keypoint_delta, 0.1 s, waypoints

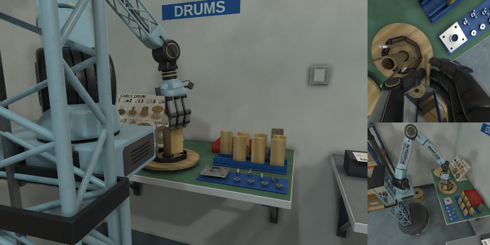R -32 213 1044, 12 99 0, 47 -6 -88, 4, tips 0 -17 175, 30 9 177, 0 10 178, -30 9 177. Base. Camera 1231, 0 20 98, 100 1 0

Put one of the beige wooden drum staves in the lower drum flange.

R471500505506500488490500492t500524488i500489495m500485494r500489495 B500500500
